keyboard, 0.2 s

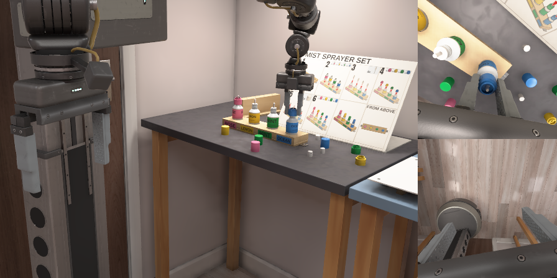R -181 217 571, 0 100 0, -52 0 -86, 110. L 274 344 1441, 0 100 0, 92 0 -39, 27. Base. Camera 447, 0 29 96, 100 -1 0

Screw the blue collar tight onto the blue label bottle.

L> e24 x27
